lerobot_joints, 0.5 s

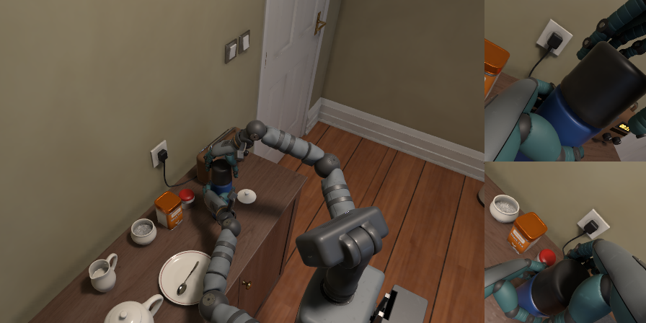R joints 116 49 -92 73 94 -76 13, 554 -256 241, 0 1 -100, 98 22 0, 86, tips 15 -4 124, 21 98 126, 4 97 125, -13 97 122, -27 94 107. L joints 73 -7 -80 67 7 -35 145, 558 -271 149, 20 -94 -27, -98 -20 0, 60, tips 15 -11 124, 21 -84 125, 4 -86 125, -13 -89 122, -28 -89 109. Torso joints 664. Camera 39 518 1145, 36 -64 -68, -85 -52 4
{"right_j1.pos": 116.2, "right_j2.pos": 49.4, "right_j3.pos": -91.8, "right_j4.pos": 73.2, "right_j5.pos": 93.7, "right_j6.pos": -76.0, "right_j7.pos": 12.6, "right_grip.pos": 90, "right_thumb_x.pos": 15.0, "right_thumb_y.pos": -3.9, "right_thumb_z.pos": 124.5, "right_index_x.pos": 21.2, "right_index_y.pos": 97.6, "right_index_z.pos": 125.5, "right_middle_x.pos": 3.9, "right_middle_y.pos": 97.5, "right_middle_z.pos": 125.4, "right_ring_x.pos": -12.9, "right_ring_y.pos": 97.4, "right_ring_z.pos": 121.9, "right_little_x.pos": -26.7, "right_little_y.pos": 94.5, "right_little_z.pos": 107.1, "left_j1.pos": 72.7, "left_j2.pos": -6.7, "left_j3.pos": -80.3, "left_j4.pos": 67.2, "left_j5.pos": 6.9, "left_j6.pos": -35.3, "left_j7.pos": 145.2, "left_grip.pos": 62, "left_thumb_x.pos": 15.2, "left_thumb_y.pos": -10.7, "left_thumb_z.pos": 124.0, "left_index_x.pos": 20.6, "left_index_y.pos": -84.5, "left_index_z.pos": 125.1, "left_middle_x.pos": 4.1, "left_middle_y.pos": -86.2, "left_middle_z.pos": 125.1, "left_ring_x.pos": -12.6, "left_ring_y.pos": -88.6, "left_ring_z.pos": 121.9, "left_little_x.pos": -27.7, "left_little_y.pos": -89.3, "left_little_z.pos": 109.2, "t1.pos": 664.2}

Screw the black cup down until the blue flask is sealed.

{"right_j1.pos": 109.6, "right_j2.pos": 43.3, "right_j3.pos": -82.0, "right_j4.pos": 50.9, "right_j5.pos": 110.2, "right_j6.pos": -85.5, "right_j7.pos": -35.6, "right_grip.pos": 90, "right_thumb_x.pos": 14.9, "right_thumb_y.pos": -4.2, "right_thumb_z.pos": 124.1, "right_index_x.pos": 21.3, "right_index_y.pos": 97.7, "right_index_z.pos": 125.5, "right_middle_x.pos": 3.9, "right_middle_y.pos": 97.2, "right_middle_z.pos": 125.4, "right_ring_x.pos": -12.8, "right_ring_y.pos": 97.6, "right_ring_z.pos": 121.9, "right_little_x.pos": -27.5, "right_little_y.pos": 97.7, "right_little_z.pos": 105.2, "left_j1.pos": 72.7, "left_j2.pos": -6.7, "left_j3.pos": -80.2, "left_j4.pos": 67.2, "left_j5.pos": 6.9, "left_j6.pos": -35.2, "left_j7.pos": 145.2, "left_grip.pos": 46, "left_thumb_x.pos": 17.8, "left_thumb_y.pos": -63.6, "left_thumb_z.pos": 105.1, "left_index_x.pos": 20.0, "left_index_y.pos": -54.4, "left_index_z.pos": 119.2, "left_middle_x.pos": 3.9, "left_middle_y.pos": -70.2, "left_middle_z.pos": 122.2, "left_ring_x.pos": -11.7, "left_ring_y.pos": -81.6, "left_ring_z.pos": 121.8, "left_little_x.pos": -27.3, "left_little_y.pos": -87.3, "left_little_z.pos": 109.9, "t1.pos": 664.1}
